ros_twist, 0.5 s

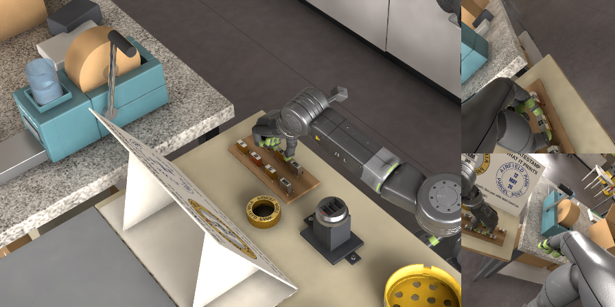R 329 -289 334, 0 0 -100, 100 0 0, 96, tips 15 -12 123, 21 106 124, 4 106 125, -13 107 122, -28 104 102. L 511 -137 34, 1 0 -100, -25 97 0, 12, tips 15 -27 124, 15 -64 125, 6 -44 73, -10 -40 65, -21 -39 59. Base. Camera 931 938 1207, -19 -68 -71, -93 36 -9

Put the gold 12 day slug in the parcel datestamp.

right_twist: {linear: {x: 0.000, y: 0.000, z: 0.000}, angular: {x: 0.00, y: 0.00, z: 0.00}}
right_gripper: {position: 0.096}
right_thumb: {thumb_x: 0.000, thumb_y: 0.000, thumb_z: 0.000}
right_index: {index_x: 0.000, index_y: 0.000, index_z: 0.000}
right_middle: {middle_x: 0.000, middle_y: 0.000, middle_z: 0.000}
right_ring: {ring_x: 0.000, ring_y: 0.000, ring_z: 0.000}
right_little: {little_x: 0.000, little_y: 0.000, little_z: 0.000}
left_twist: {linear: {x: 0.000, y: 0.107, z: 0.146}, angular: {x: 0.01, y: 0.00, z: 0.00}}
left_gripper: {position: 0.000}
left_thumb: {thumb_x: 0.000, thumb_y: -0.012, thumb_z: -0.004}
left_index: {index_x: 0.001, index_y: 0.009, index_z: -0.002}
left_middle: {middle_x: 0.000, middle_y: 0.000, middle_z: -0.007}
left_ring: {ring_x: 0.000, ring_y: 0.000, ring_z: -0.008}
left_little: {little_x: 0.001, little_y: 0.000, little_z: -0.006}
cmd_vel: {linear: {x: 0.000, y: 0.000}, angular: {z: 0.000}}
